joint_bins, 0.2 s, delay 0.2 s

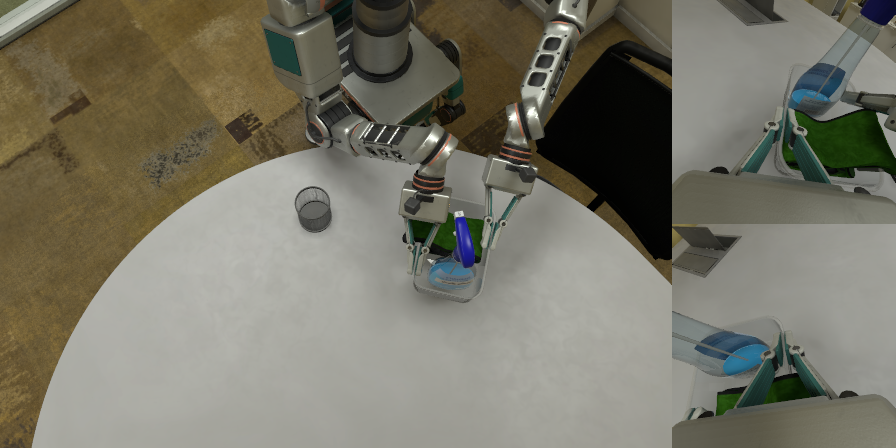R joints 31 10 -10 107 111 126 5, 653 -423 135, 51 -54 -67, -78 -62 -8, 4. L joints 77 -9 -86 54 -131 33 15, 709 -263 135, 49 -69 -53, -78 -62 9, 3. Torso joints 254. Camera 870 -739 1452, -29 17 -94, 61 79 -4

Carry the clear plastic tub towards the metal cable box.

127 129 129 130 128 129 127 0 128 128 128 131 124 129 132 0 128
